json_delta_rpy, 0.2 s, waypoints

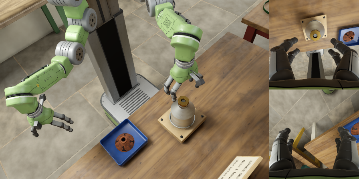R 299 -556 157, 0 0 -100, 59 81 0, 126, tips 18 -74 147, 18 74 147, -18 74 147, -18 -74 147. L 594 -89 250, 1 0 -100, -19 -98 0, 90, tips 19 53 146, 18 -53 147, -18 -53 146, -18 53 147. Base. Camera 889 -471 943, -50 29 -81, 66 74 -14

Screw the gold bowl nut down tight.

{"right": {"position": {"x": 0.0, "y": 0.1, "z": 0.1}, "thumb": {"thumb_x": 0.0, "thumb_y": 0.1, "thumb_z": 0.0}, "index": {"index_x": 0.0, "index_y": -0.1, "index_z": 0.0}, "middle": {"middle_x": 0.0, "middle_y": -0.1, "middle_z": 0.0}, "ring": {"ring_x": 0.0, "ring_y": 0.1, "ring_z": 0.0}}, "left": {"position": {"x": -37.3, "y": 20.5, "z": 14.2}, "rotation": {"roll": 0.2, "pitch": 0.4, "yaw": 0.0}, "thumb": {"thumb_x": 0.1, "thumb_y": -0.1, "thumb_z": 0.0}, "index": {"index_x": 0.0, "index_y": 0.1, "index_z": 0.1}, "middle": {"middle_x": 0.0, "middle_y": 0.5, "middle_z": 0.1}, "ring": {"ring_x": 0.0, "ring_y": -0.1, "ring_z": 0.1}}, "base": {"forward": -0.1, "left": 0.0, "turn_left": 0.0}}
